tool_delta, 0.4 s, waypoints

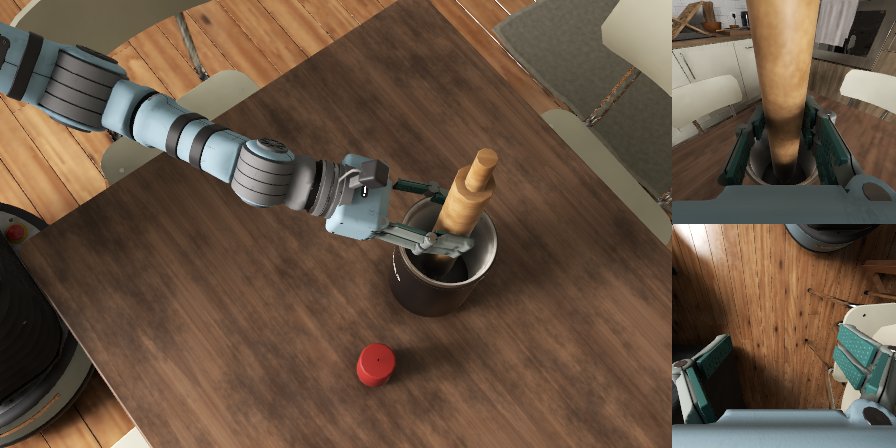R -585 1136 -82, 0 100 0, 79 0 62, 120. L 173 870 336, 96 25 -15, -15 0 -99, 42. Camera 1836, 4 93 36, 100 -4 0

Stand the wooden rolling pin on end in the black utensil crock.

R500500500500500500500 L495500500500500500490
